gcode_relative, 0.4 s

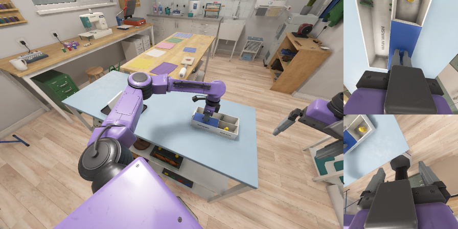R 481 -92 299, 0 0 -100, 0 -100 0, 94. L 562 216 78, 0 0 -100, -94 -34 0, 11. Base. Head 45 48. Camera 106 55 599, 47 47 -75, 70 -71 0

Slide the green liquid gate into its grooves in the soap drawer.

T2 G91 G1 X-0.7 Y3.1 Z6.2 A0.0 B0.0 C0.0 S22.7
